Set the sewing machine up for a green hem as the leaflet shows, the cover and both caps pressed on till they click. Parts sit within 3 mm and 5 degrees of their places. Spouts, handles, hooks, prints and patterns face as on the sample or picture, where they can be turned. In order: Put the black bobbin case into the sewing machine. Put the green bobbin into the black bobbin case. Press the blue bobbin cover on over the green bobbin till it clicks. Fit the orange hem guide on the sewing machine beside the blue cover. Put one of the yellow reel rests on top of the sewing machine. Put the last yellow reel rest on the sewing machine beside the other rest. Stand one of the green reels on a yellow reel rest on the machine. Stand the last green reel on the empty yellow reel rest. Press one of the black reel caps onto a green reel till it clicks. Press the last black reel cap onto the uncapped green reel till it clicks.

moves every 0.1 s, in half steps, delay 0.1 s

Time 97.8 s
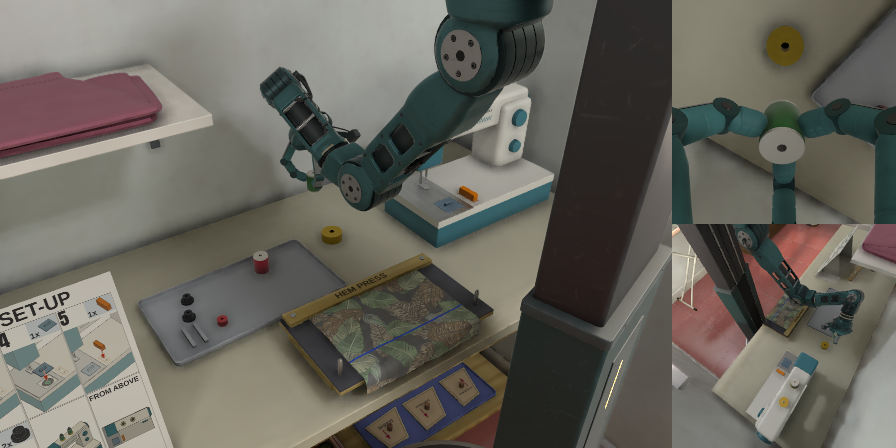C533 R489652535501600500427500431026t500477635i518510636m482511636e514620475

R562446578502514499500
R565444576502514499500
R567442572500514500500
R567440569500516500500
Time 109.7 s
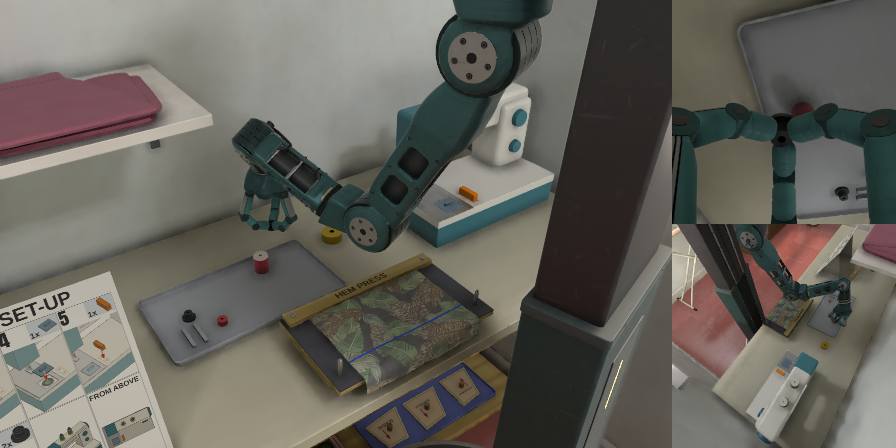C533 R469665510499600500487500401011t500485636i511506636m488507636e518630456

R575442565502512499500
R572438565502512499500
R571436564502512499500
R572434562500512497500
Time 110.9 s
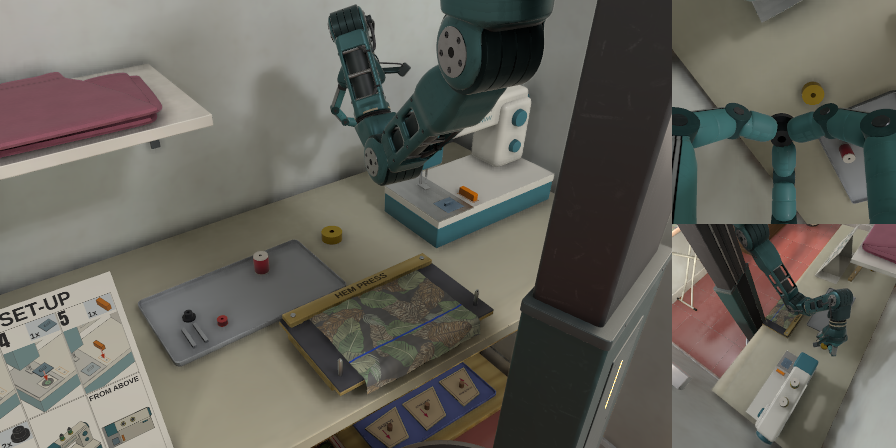C533 R517626549501600501461501408011t500485636i511506636m488507636e527614490

R589448548500514500500
R593452547500512500500
R597456545500510500500
R598456541500510500500
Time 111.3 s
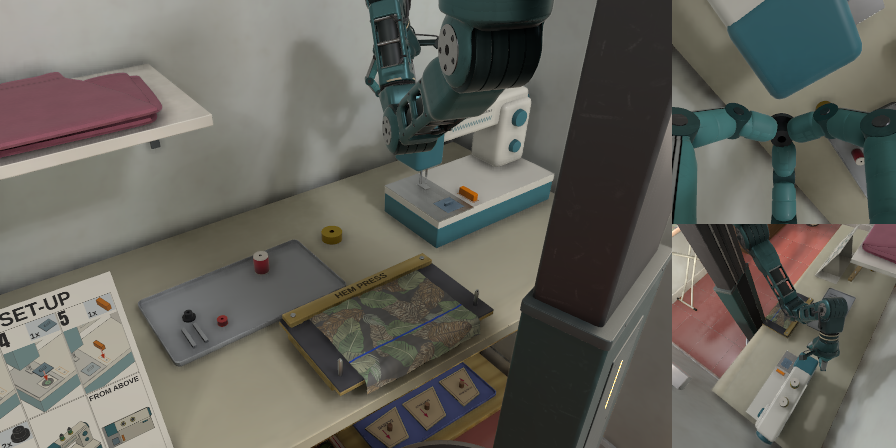C533 R536615559501600500453500412011t500485636i511506636m488507636e537605501

R599458538500510500500
R593464535500510500500
R584472529500508500500
R562482519
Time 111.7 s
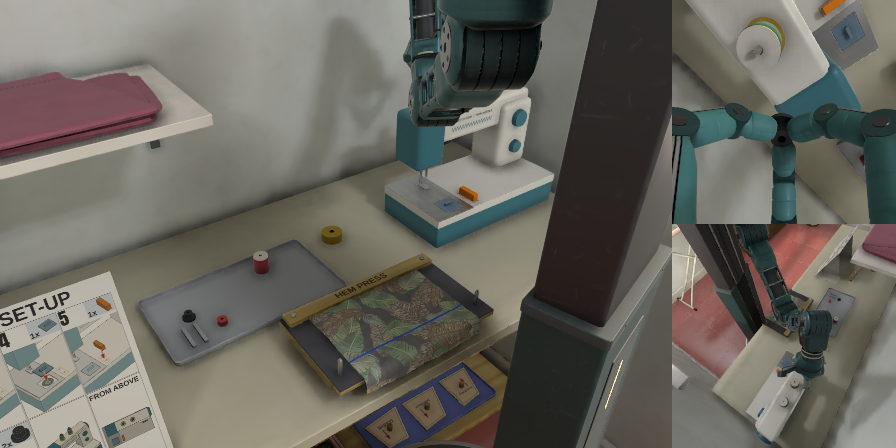C533 R556607567500600499446499416011t500485636i511506636m488507636e548597508

R539490512502502499500
R518496506
hold
hold
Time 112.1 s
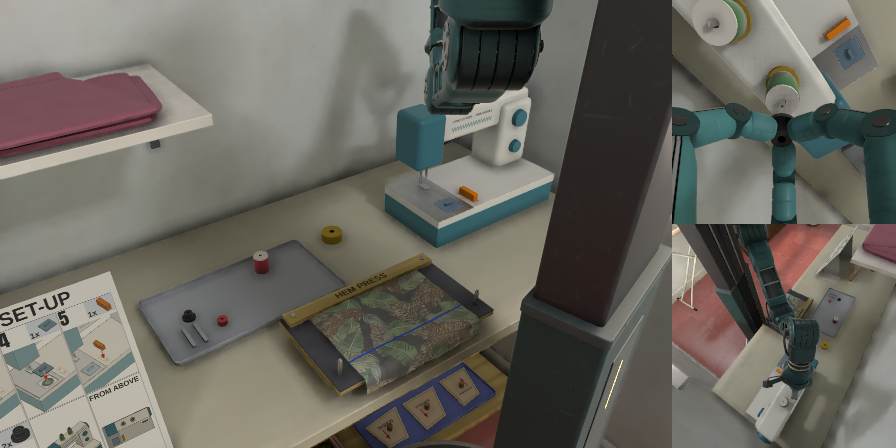C533 R564605569500600499445500416011t500485636i511506636m488507636e552595509

hold
hold
R504504499
R509508498498502501500t500505497m511494492
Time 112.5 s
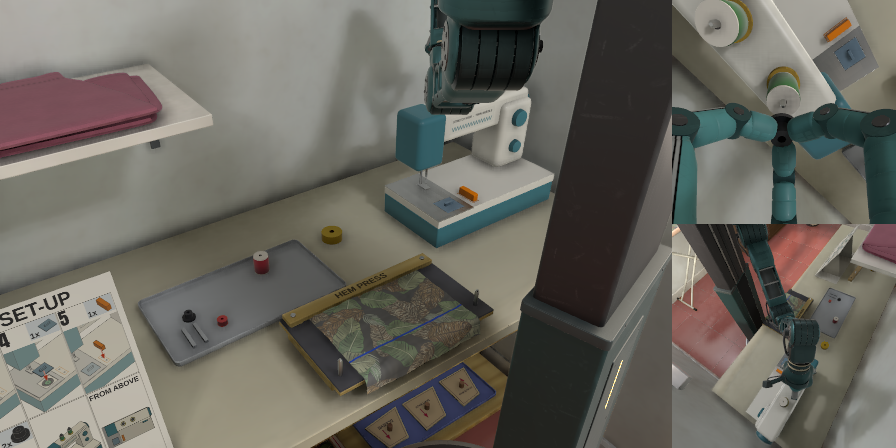C533 R564606569501600499445500416011t500485636i511506636m488507636e552595508

R510512497
R506514498
R504514499
R502512499
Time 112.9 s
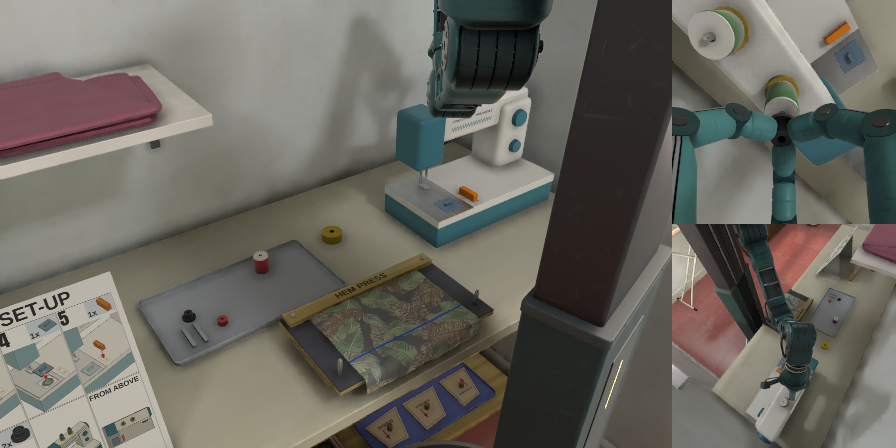C533 R566608569500600499444499417011t500485636i511506636m488507636e553596508

R500512500
R500514500
R500514500
R500516500
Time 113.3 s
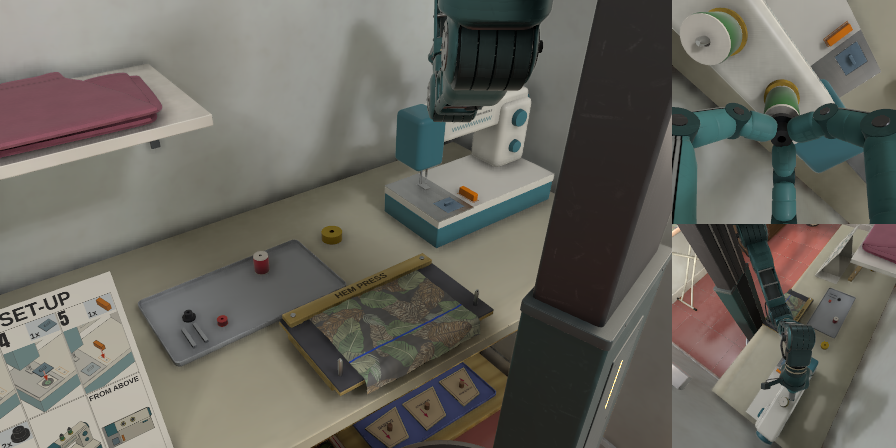C533 R566611569500600499444499417011t500485636i511506636m488507636e553598507

R500518500
R499518498
R499520498
hold
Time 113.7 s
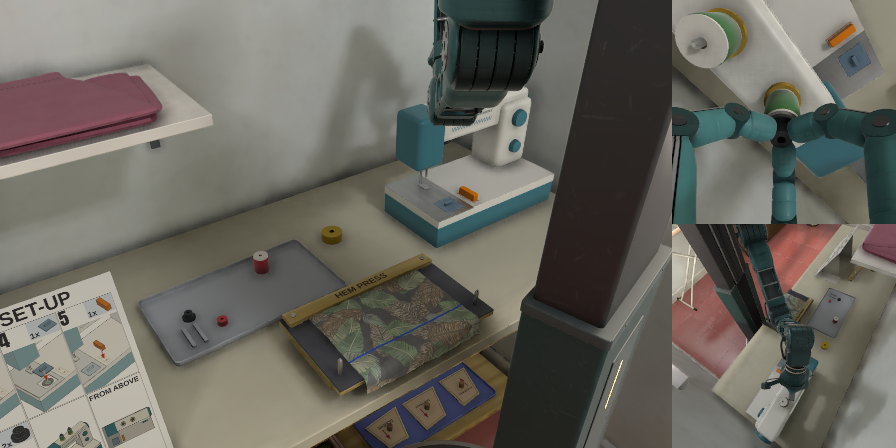C533 R566612569500600500444500417011t500485635i511506635m488507635e553599506

hold
R498526501t500508497i488493492m513493491
R498532501t500508496i487493491m513492490
R500538500t500509495m513492491
R498542501
hold
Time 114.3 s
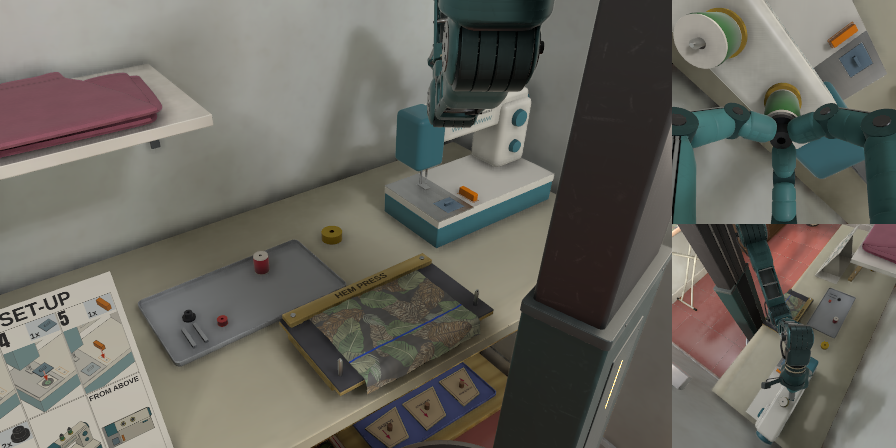C533 R566613569500600501444501417011t500485634i511506634m488507634e553600505

hold
R500522500
R500508500
R500498500
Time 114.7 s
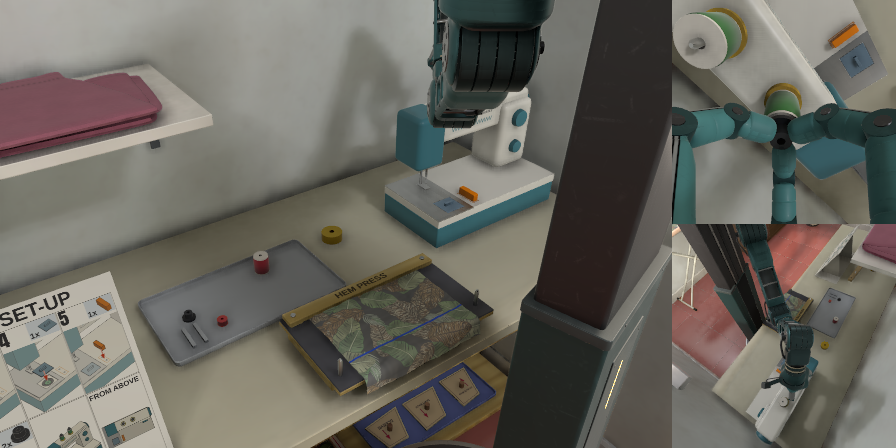C533 R566613569500600500444500417011t500485634i511506635m488507635e553599506

R500494500
R500494500
R500494500i487492489
hold
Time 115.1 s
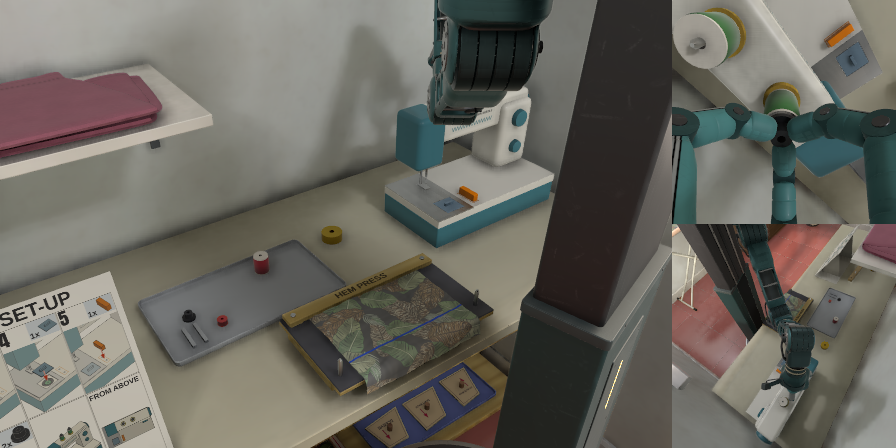C533 R566612569500600498444499417011t500485636i510506636m488507636e553599506

Rm513492489
Rt500507495i490494492m510494492
R500498500t500502499i496498498m504498498
Rt500499500i501500500m499500500
R499500498t500498500
Ri502501500m498501500
Rt500498499i502501499m498501499
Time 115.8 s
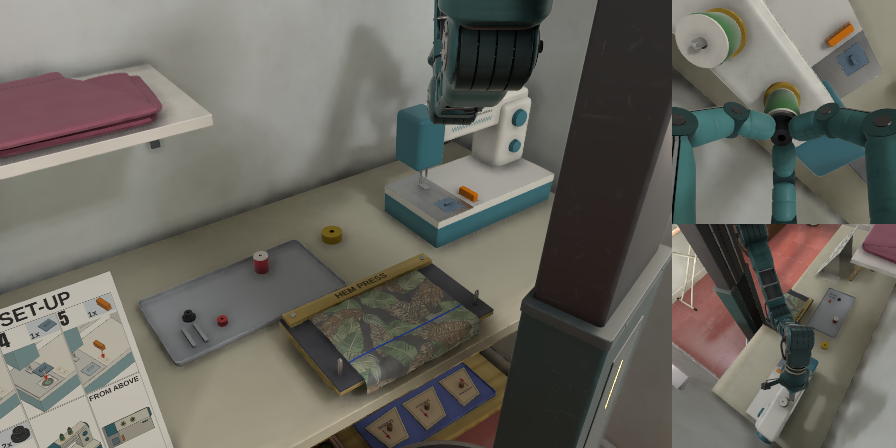C533 R566612569500600499444499417015t500483636i512507637m487508637e553599506

R499500498t500494500i506504499m494503499
R494488499500498500500t500489501i511506500m490506500
R486476496t500492501
R460478489500494500500
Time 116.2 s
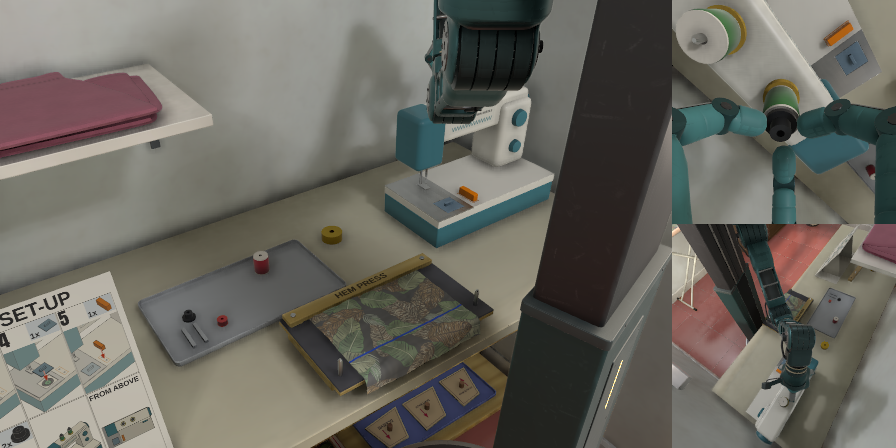C533 R565610568500600499445499417034t500473637i521512636m479512636e552598507

R431488479500490500500
R409508471502488499500
R398524465502486499500
R397536460503484500500
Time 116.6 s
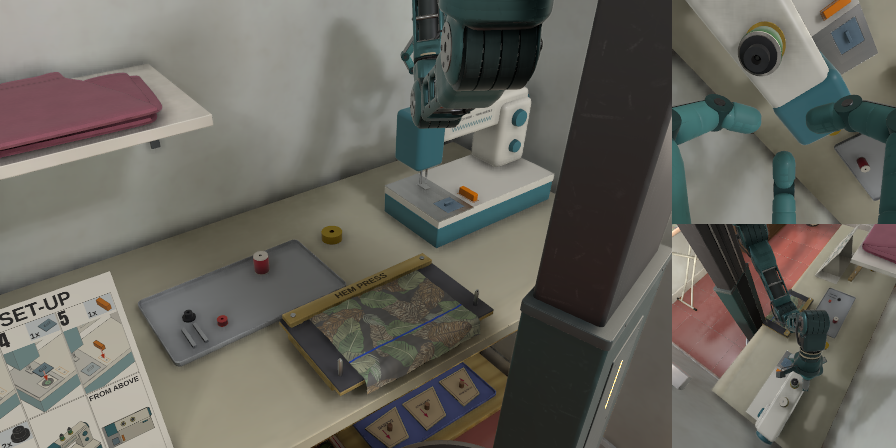C533 R547611563501600500452500412038t500472637i523514637m476514637e542602504

R400540458501482502500
R405546451500480500500
R410546447500480500500
R413550442500480500500
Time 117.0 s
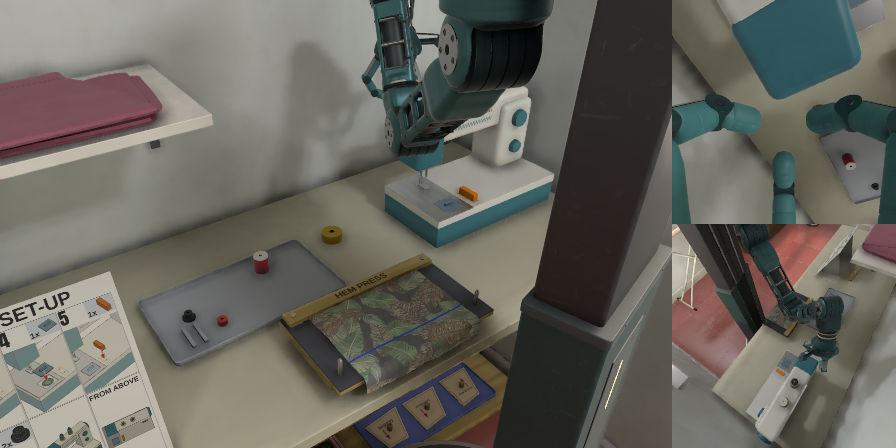C533 R527620553501600501465502406038t500472637i523514637m476514637e532612494

R417552437501478502500
R421554433501478502500
R426554432500478500500
R429556429500478500500
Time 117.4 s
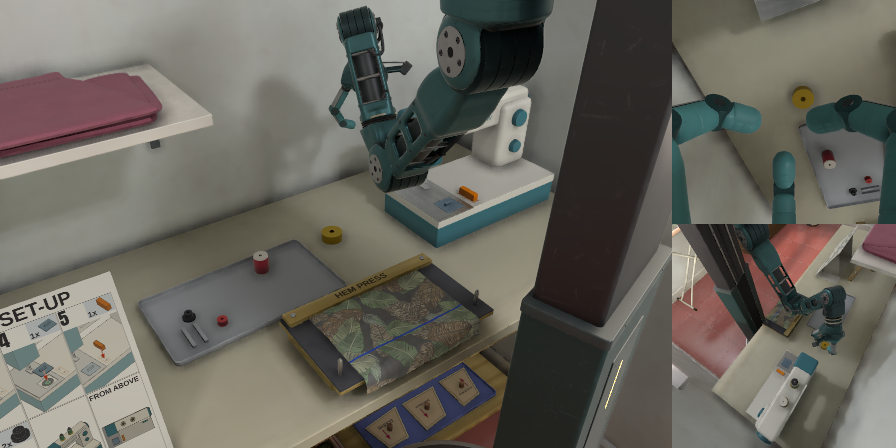C533 R510631539501600503480503402038t500472637i523514637m476514637e526622480

R430556428498478501500
R433558425498478501500
R433558425498478501500
R433556425498478501500
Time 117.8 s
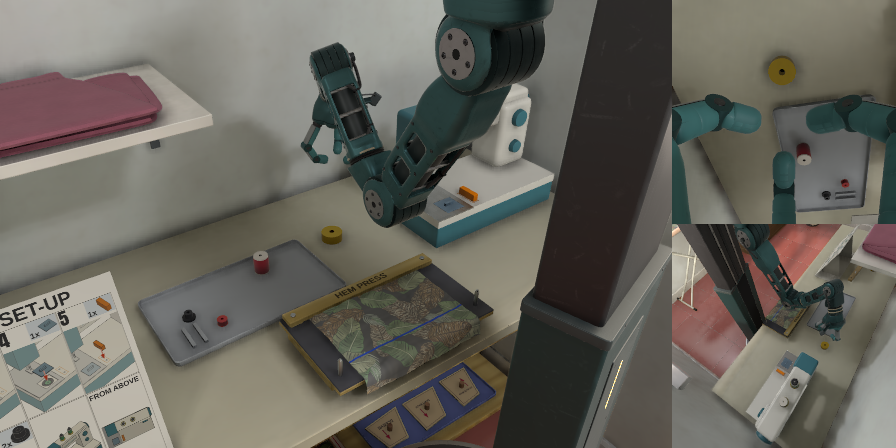C533 R495643523500600502497502400038t500472637i523514637m476514637e525629465

R433556425497478503500
R435556424497478503500
R433556425498480501500
R430554425498480501500
